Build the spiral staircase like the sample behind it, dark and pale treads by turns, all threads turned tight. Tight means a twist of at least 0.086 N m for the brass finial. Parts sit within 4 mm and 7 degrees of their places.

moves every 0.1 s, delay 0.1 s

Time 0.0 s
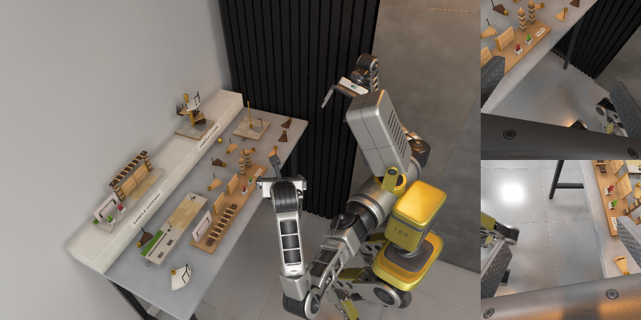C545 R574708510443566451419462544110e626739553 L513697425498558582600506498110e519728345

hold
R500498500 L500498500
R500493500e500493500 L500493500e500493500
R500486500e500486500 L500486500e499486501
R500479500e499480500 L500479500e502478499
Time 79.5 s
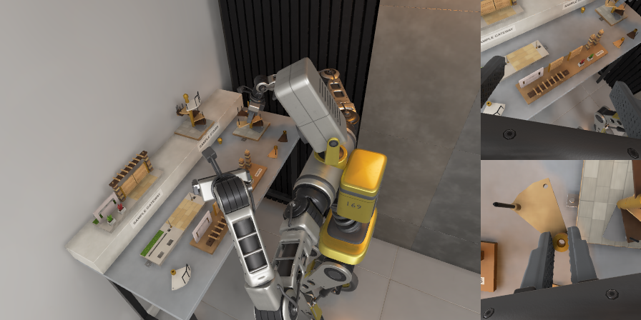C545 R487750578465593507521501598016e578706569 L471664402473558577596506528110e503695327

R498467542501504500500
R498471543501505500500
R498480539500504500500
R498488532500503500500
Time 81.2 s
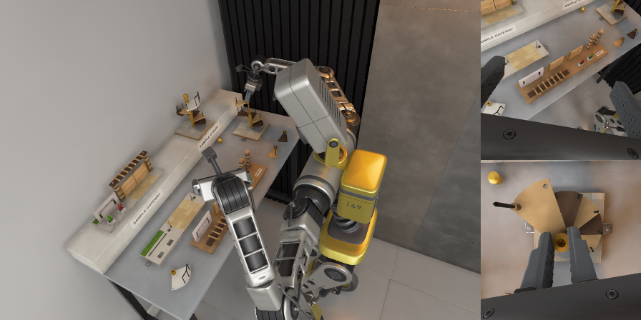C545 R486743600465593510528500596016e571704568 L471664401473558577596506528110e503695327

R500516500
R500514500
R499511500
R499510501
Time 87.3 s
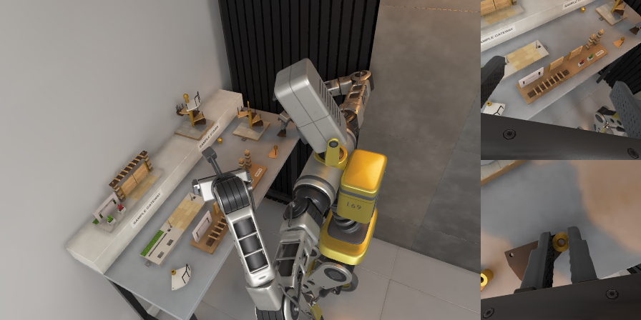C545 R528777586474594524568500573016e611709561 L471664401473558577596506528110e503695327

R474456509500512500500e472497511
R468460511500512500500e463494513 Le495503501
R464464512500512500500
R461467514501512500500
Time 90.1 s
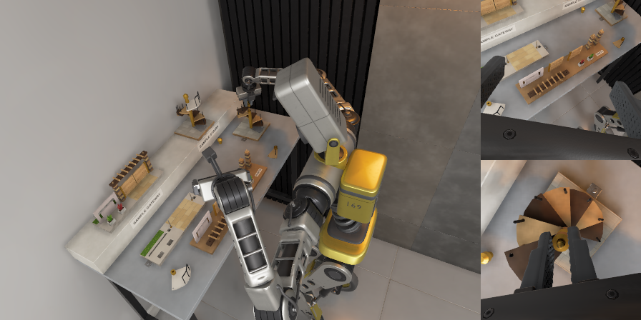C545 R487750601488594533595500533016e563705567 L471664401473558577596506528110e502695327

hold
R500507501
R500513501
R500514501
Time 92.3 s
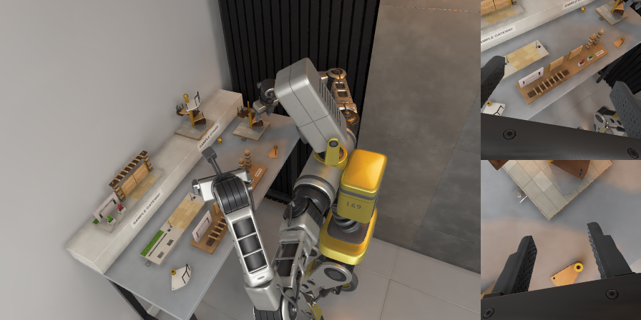C545 R505754573481594529583500555069e585707569 L471664401474558577596506528110e502695327

R525532468499489500500
R521535473500489499500
R513532482500491499500
R506526491499494500500
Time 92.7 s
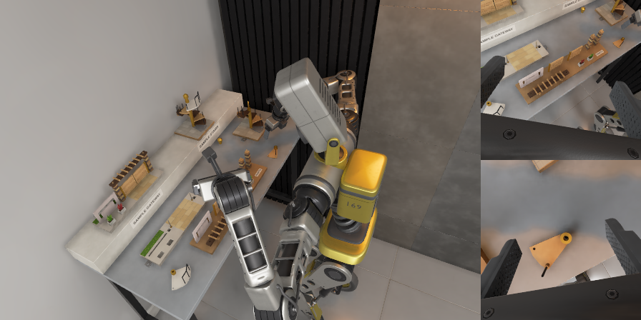C545 R514767560477594526573499568088e595710567 L471664401474558577596506528110e502695327

R502515497499497500500
R501505500
hold
R500500500500500500500
R500501500500500500460
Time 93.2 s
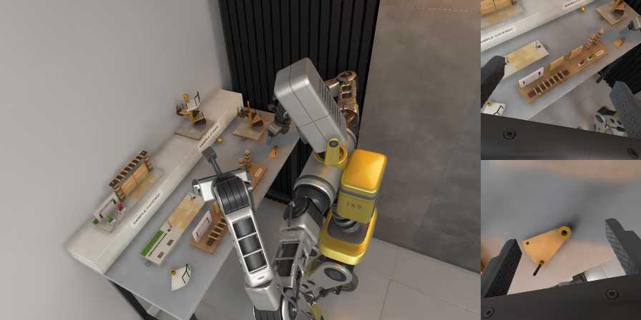C545 R515773558476594524570500571088e597712567 L471664401473558577596506528110e502695327

R499511501500499500460
R499521501500499500460e496502501
R499527501500499500483e495503501
R499527500e494505501
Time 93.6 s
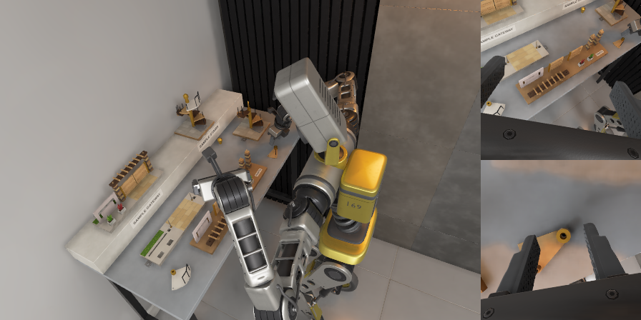C545 R515779559475594524570500572039e596712567 L471664402473558577596506528110e502695327

R500522500e495504501
R501515500
R500507500
R500503500
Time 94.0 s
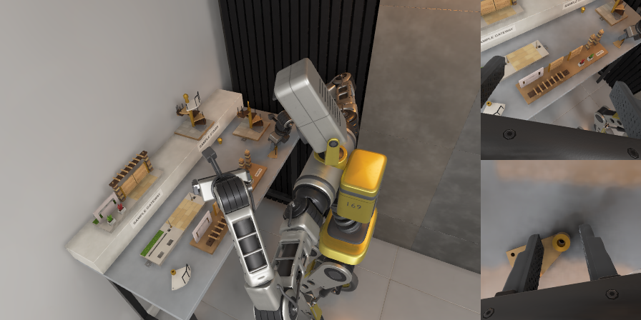C545 R515787559475594524569500572039e594714567 L471664402473558577596506528110e502695327

R500501500
hold
hold
R500500500500500500461
hold
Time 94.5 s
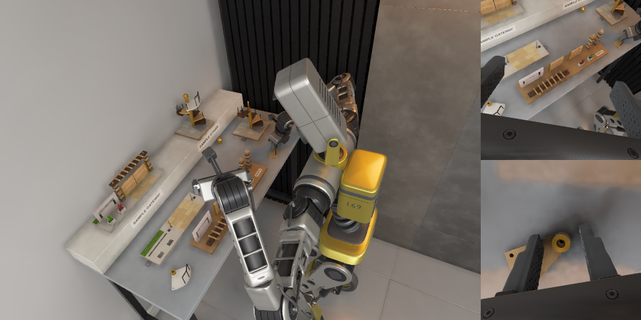C545 R515788559475594524569500572039e594714567 L471664401473558577596506528110e502695327

hold
hold
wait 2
R500490500
R499478501500499500500
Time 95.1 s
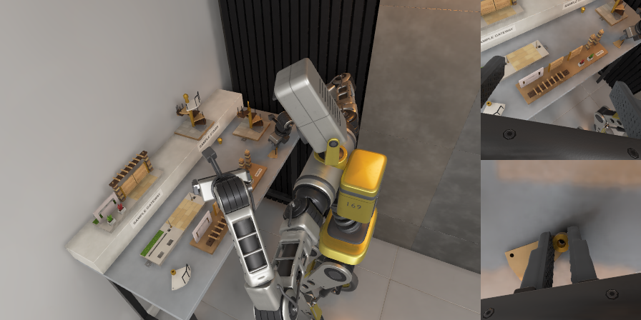C545 R515787559475594524569500572016e594714567 L471664402473558577596506528110e502695327

R497465504501498500500
R495457508500497500500
R490454514500497500500
R485456520500497500500
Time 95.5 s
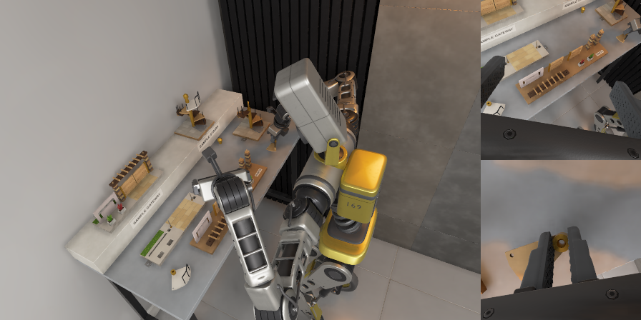C545 R513772561474594523567500574016e597710567 L471664401473558577596506528110e502695327

R481461525500497500500
R478465529500497500500
R477468533500497500500
R476471534500497500500
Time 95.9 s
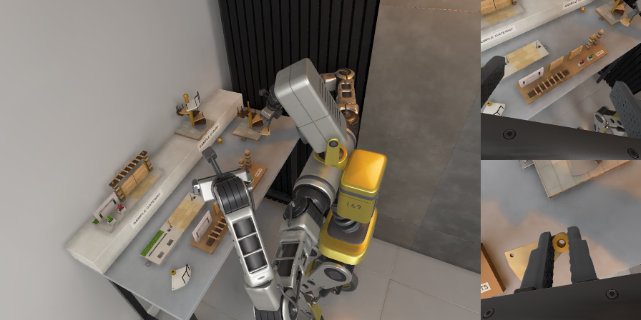C545 R505755573474594522563500577016e591708568 L471664402473558577596506528110e502695327

R475473535500497500500e476490502
R473475536501497500500
R473476538501497500500
R474479537501497500500
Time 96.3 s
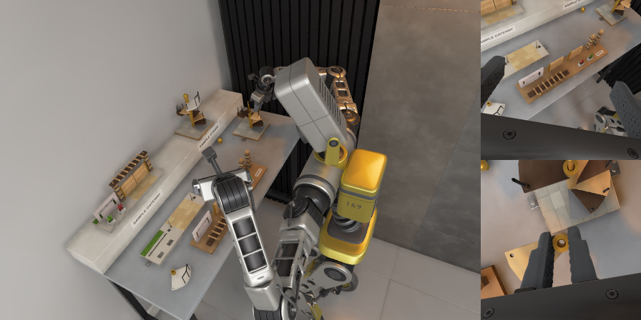C545 R496745586473594520560500580016e582705569 L471664402473558577596506528110e502695327

R478482532501498501500
R483486524501499501500
R491492514
hold
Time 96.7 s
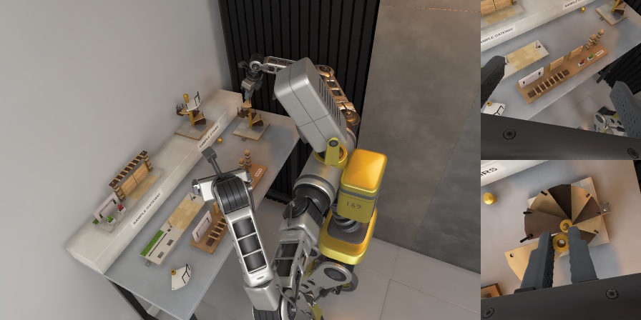C545 R486737600472594520557500582016e569702568 L471664402473558577596506528110e502695327

R500500501500500500500
hold
hold
R500507499
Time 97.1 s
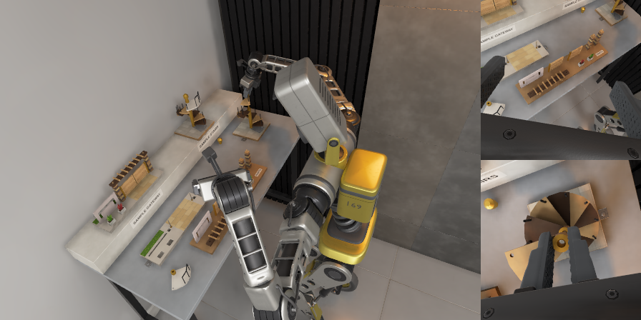C545 R486737601472594520557500582016e568702568 L471664402473558577596506528110e502695327

R500512498500499500500
R500513499
R500511500
R500510500
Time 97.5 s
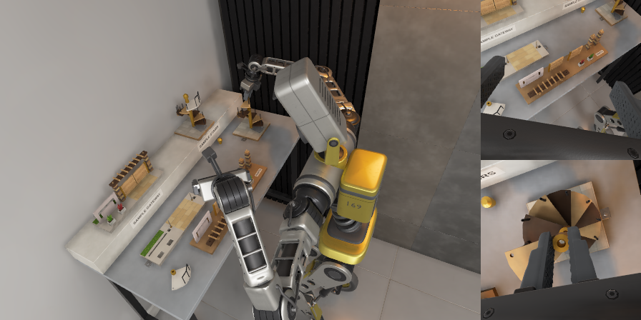C545 R486741600472594519556500583016e569703568 L471664402473558577596506528110e502695327

R500509500
R500509500
R500510500
R500507500
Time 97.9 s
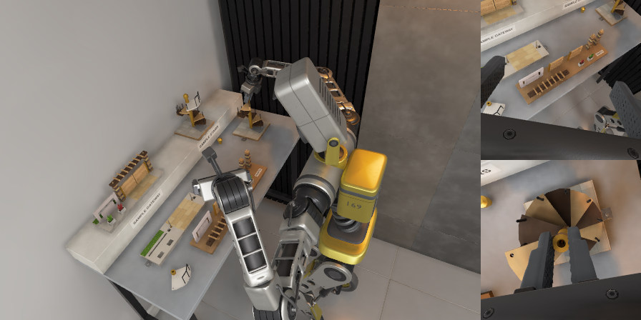C545 R486745600472594519557500582016e570705568 L471664402473558577596506528110e502695327

hold
hold
R500505500
R500511500
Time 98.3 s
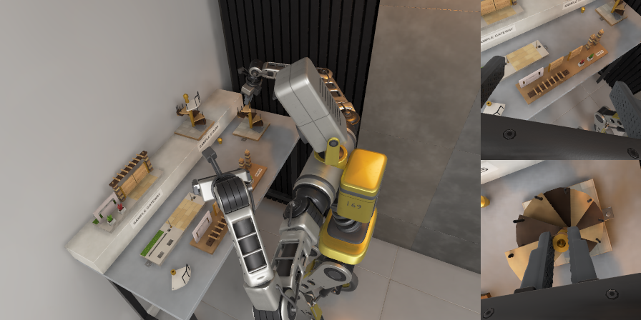C545 R486746600472594519557500582016e570705568 L471664401473558577596506528110e502695327

R500513500
R500511500
R500508500
R500504500500500500518
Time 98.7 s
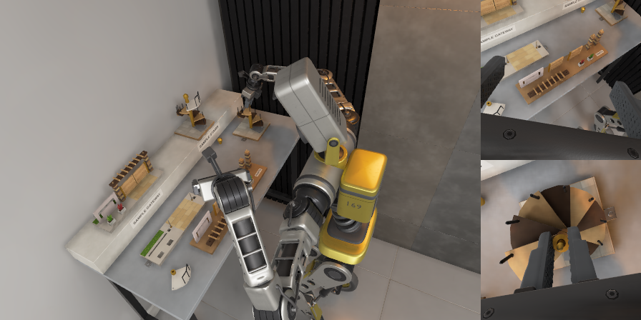C545 R486752601472594519557500582016e570707568 L471664402473558577596506528110e502695327

hold
hold
R500500500
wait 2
R500491500
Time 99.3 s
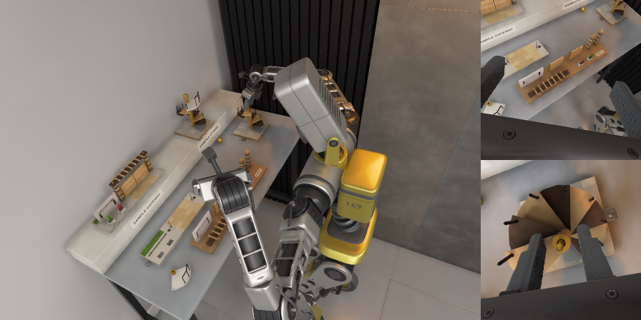C545 R486752601472594519557500582034e570707568 L471664402473558577596506528110e502695327

R499480499500501500500
R494469494500503500500
R487466487500505500500
R477474478501507501500e479484495
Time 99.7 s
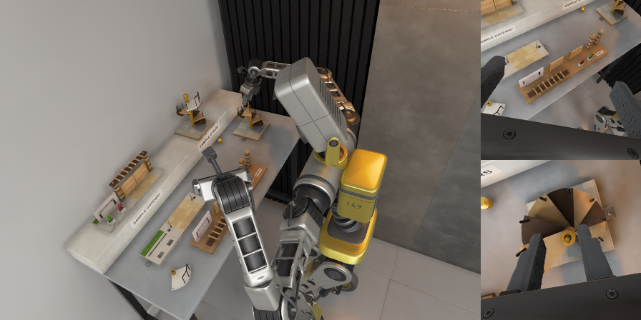C545 R484741598472594521560500580034e567703568 L471664402473558577596506528110e502695327

R469487470501508501500e472488493
R465496466501508500500
R464502466500508500500
R465505467500507501500
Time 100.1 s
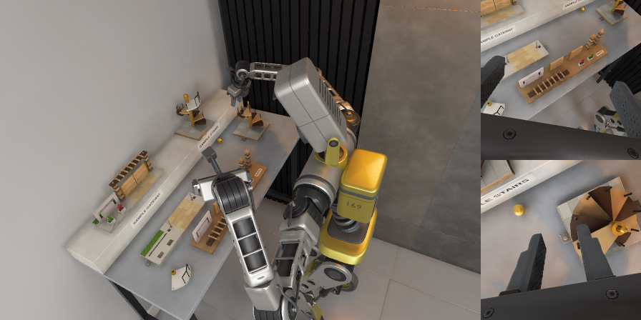C545 R469738585474593525569500572034e554700564 L471664401473558577596506528110e502695327

R465506466501507501540
R465506466501507501540
R464506466500507501537
R465507467500507501500
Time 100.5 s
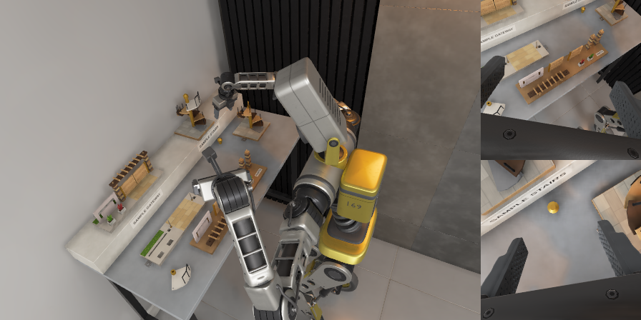C545 R456740572476593528575500566075e542700559 L471664401473558577596506528110e502695327

R467507468501507500500
R474506474501506500500
R481503482501504501500
R491502492
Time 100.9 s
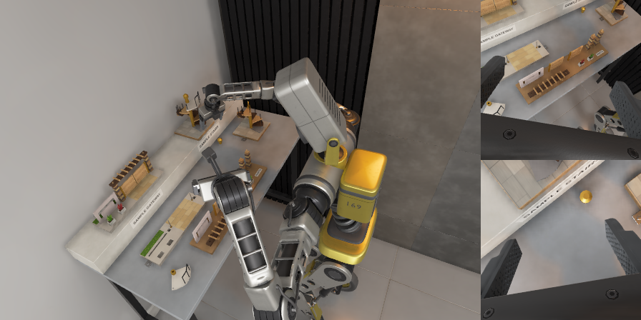C545 R442743559478593531582500558088e526700546 L471664401473558577596506528110e502695327

R497500497
R500500500500500500500
hold
hold
B499500505
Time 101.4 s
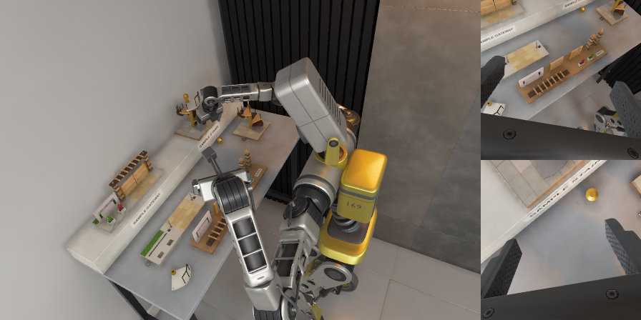C545 R441743559478592531582500557088e525700545 L471664401473558577596506528110e502695327

B499500514
B498500524
R499500498 L500500499 B498500533
B497500542
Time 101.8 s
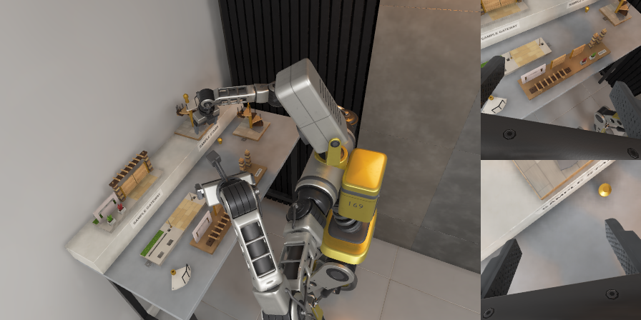C545 R436743552477592530579500562088e521700544 L474664397470558576594506533110e507695325

B496500551
L501500499 B495500558
R500499499 B495500565
B495499571
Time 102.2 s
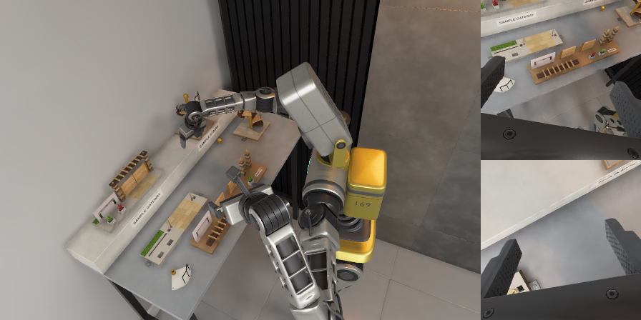C545 R419743526472593525566500575088e504700532 L485664380456557569587506550110e532696315

B494499575
L500500500 B494499579
B494500581
B494500582
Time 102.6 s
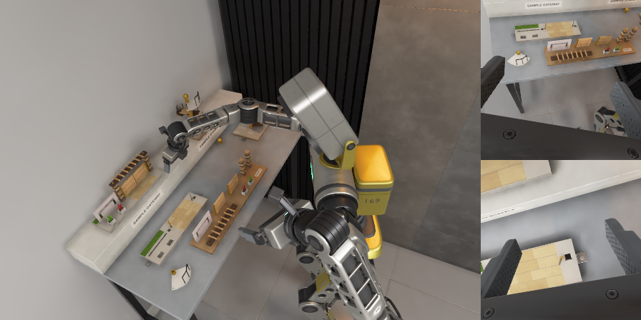C545 R405743489467593518547500588088e486700515 L503664362441557557573506568110e564696310

R499500500 B493500582
B493499581
L501500500 B494499578
B495500574
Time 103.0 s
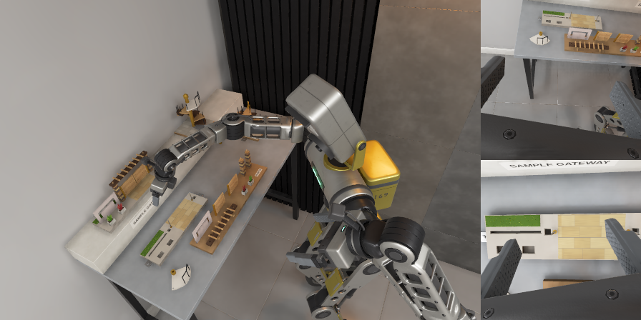C545 R401743449463592510525500597088e473700493 L526664349429557541554506584110e597696313

B495500569
B495500563
L500500501 B496500556
R500500501 L499500501 B496500548
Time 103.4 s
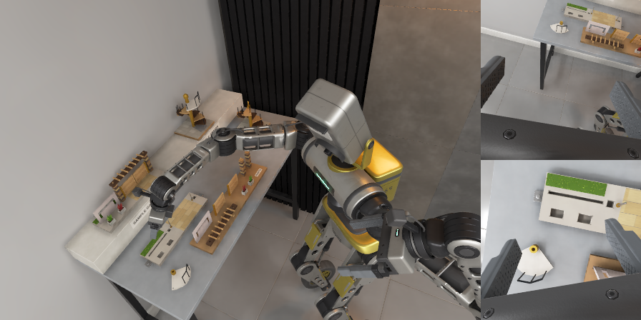C545 R404743416462592503506500600088e466700473 L546664343423557527537506593110e623696320

B497500540
R500500501 B498500531
R500500502 B498500521
B499500511
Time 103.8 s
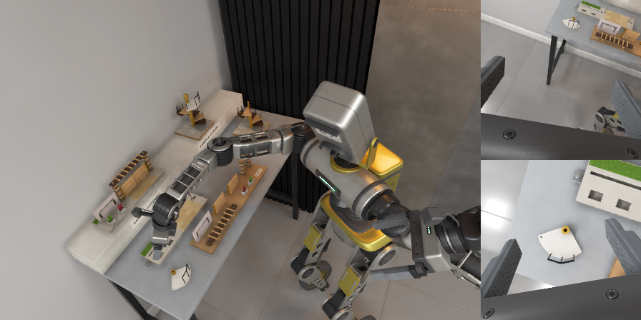C545 R408743401462592499496500600088e464700464 L557664341421558520528506596110e635696326

R499500502 L499500501
hold
hold
hold
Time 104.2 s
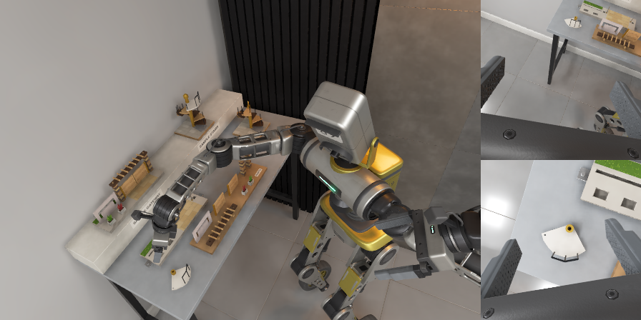C545 R408743400462592498495500600088e464700463 L557664341421558519527506596110e636695327

hold
R500510498500500500522
R501521496
R502534494500499500500
R502542492500498500500
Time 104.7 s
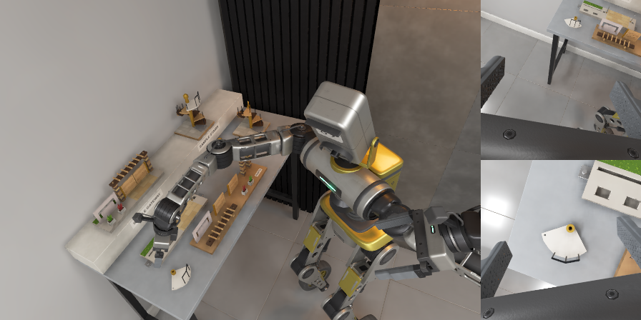C545 R408747399462592498495500600110e464702463 L557664341421558519527506596110e636695327

R502547492
R502545493500499500500
R501537495
R501527497500499500500
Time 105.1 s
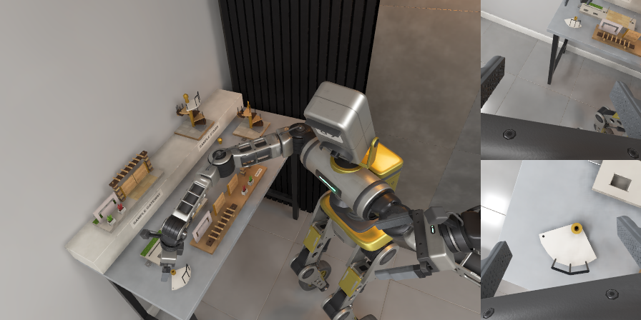C545 R409768396462593498493500600110e465713460 L557664341421558519527506596110e636695327

R500514499
hold
hold
hold
R498511507500502499460
